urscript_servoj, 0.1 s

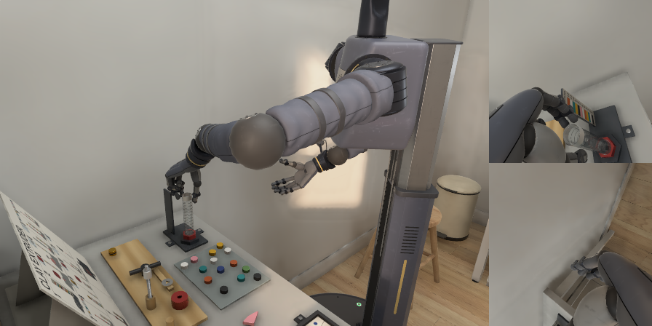R joints -59 19 -12 127 -70 -15 -124, 272 -201 96, 94 32 12, 20 -25 -95, 96, tips 15 -12 123, 21 106 124, 4 106 125, -13 107 122, -28 104 102. L joints 79 45 -102 109 45 -49 56, 531 117 155, -1 0 -100, -89 45 1, 38, tips 15 -21 124, 24 -73 125, 6 -74 125, -10 -40 66, -21 -39 60. Torso joints 730. Base. Camera 279 1027 638, 9 -92 -38, -100 -10 0
servoj([-1.0350, 0.3312, -0.2039, 2.2163, -1.2177, -0.2572, -2.1573]) # right
rq_move(0) # right
set_thumb([0.015, -0.012, 0.123]) # right
set_index([0.021, 0.106, 0.124]) # right
set_middle([0.004, 0.106, 0.125]) # right
set_ring([-0.013, 0.107, 0.122]) # right
set_little([-0.028, 0.104, 0.102]) # right
servoj([1.3812, 0.7783, -1.7774, 1.9060, 0.7902, -0.8614, 0.9714]) # left
rq_move(155) # left
set_thumb([0.015, -0.021, 0.124]) # left
set_index([0.024, -0.073, 0.125]) # left
set_middle([0.006, -0.074, 0.125]) # left
set_ring([-0.010, -0.040, 0.066]) # left
set_little([-0.021, -0.039, 0.060]) # left
set_torso([0.730])
set_base([0.000, 0.000, 0.0000])

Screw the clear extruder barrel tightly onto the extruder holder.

servoj([-1.0367, 0.3383, -0.2072, 2.2223, -1.2098, -0.2643, -2.1626]) # right
servoj([1.3126, 0.6913, -1.7019, 1.9402, 0.6231, -1.2210, 1.4277]) # left
rq_move(154) # left
set_thumb([0.016, -0.020, 0.124]) # left
set_torso([0.728])
set_base([0.000, 0.000, -0.0004])
